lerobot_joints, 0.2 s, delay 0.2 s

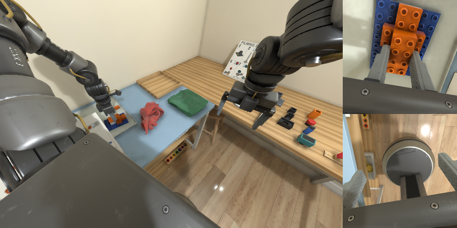R joints 144 -5 -132 104 -32 43 -159, 457 -13 263, 0 0 -100, 0 -100 0, 110. L joints -24 125 -28 119 -28 6 -82, 306 572 53, 1 0 -100, -40 -92 0, 30. Torso joints 636. Base. Camera 117 41 570, 57 36 -74, 54 -84 0
{"right_j1.pos": 144.1, "right_j2.pos": -5.4, "right_j3.pos": -131.7, "right_j4.pos": 103.8, "right_j5.pos": -31.8, "right_j6.pos": 42.6, "right_j7.pos": -158.7, "right_grip.pos": 100, "left_j1.pos": -24.1, "left_j2.pos": 125.2, "left_j3.pos": -28.1, "left_j4.pos": 119.3, "left_j5.pos": -27.6, "left_j6.pos": 6.2, "left_j7.pos": -82.0, "left_grip.pos": 28, "t1.pos": 635.9, "forward.pos": 0.0, "left.pos": 0.0, "turn_left.pos": 0.0}

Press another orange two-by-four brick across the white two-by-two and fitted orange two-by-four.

{"right_j1.pos": 144.0, "right_j2.pos": -5.7, "right_j3.pos": -131.6, "right_j4.pos": 103.5, "right_j5.pos": -31.8, "right_j6.pos": 42.8, "right_j7.pos": -158.6, "right_grip.pos": 100, "left_j1.pos": -24.9, "left_j2.pos": 124.6, "left_j3.pos": -27.7, "left_j4.pos": 118.0, "left_j5.pos": -27.9, "left_j6.pos": 7.0, "left_j7.pos": -80.9, "left_grip.pos": 0, "t1.pos": 635.7, "forward.pos": 0.0, "left.pos": 0.0, "turn_left.pos": 0.0}
